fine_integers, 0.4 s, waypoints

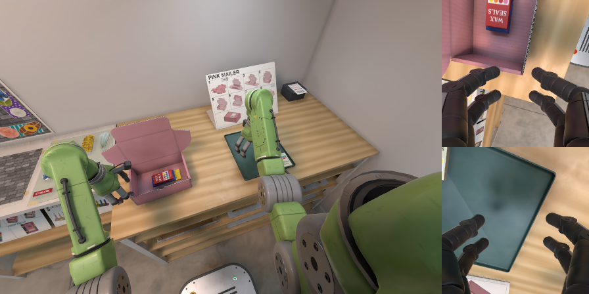R 544 -310 930, 1 1 -100, -35 94 0, 79, tips 18 -47 147, 18 48 146, -18 48 146, -18 -47 147. L 491 210 963, 17 -11 -98, -97 -18 -15, 40, tips 18 28 146, 18 -28 147, -18 -28 146, -18 28 147. Base. Head -19 50. Camera 106 -25 1539, 61 -21 -77, -32 -95 0
54365,-31022,93035,-5615,30826,66,7939,1844,-4735,14660,1842,4803,14640,-1842,4797,14645,-1842,-4714,14660,49127,21028,96261,-23661,19944,-3171,4040,1827,2829,14633,1842,-2811,14653,-1842,-2799,14636,-1842,2787,14660,0,0,0,-3293,8694

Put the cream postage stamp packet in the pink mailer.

50164,-46101,90364,918,31408,-59,8015,1844,-4737,14657,1842,4893,14625,-1842,4808,14645,-1842,-4697,14641,49121,20983,96275,-23669,19947,-3176,4080,1826,2895,14677,1842,-2787,14697,-1842,-2805,14630,-1842,2752,14651,11,-2,0,-3277,8691
